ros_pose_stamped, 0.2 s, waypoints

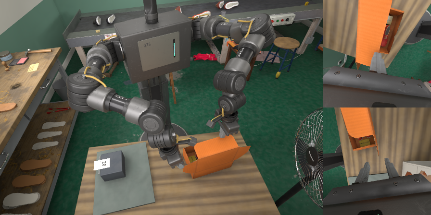R 608 -122 245, 1 28 -96, 99 -11 -2, 44. L 573 106 240, 0 0 -100, -99 11 0, 0. Base. Camera 929 -266 919, -67 20 -72, 36 93 -8
right_pose: {position: {x: 0.6079, y: -0.1221, z: 0.2446}, orientation: {x: -0.739, y: -0.659, z: -0.096, w: 0.103}}
right_gripper: {position: 0.0436}
left_pose: {position: {x: 0.5733, y: 0.1060, z: 0.2401}, orientation: {x: -0.667, y: 0.745, z: 0.001, w: 0.000}}
left_gripper: {position: 0.0000}
base: {forward: 0.0000, left: 0.0000, turn_left: 0.000}

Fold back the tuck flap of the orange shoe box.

right_pose: {position: {x: 0.6082, y: -0.1221, z: 0.2443}, orientation: {x: -0.739, y: -0.659, z: -0.096, w: 0.103}}
left_pose: {position: {x: 0.5743, y: 0.1066, z: 0.2099}, orientation: {x: -0.667, y: 0.745, z: 0.000, w: 0.000}}
base: {forward: -0.0001, left: 0.0000, turn_left: 0.000}
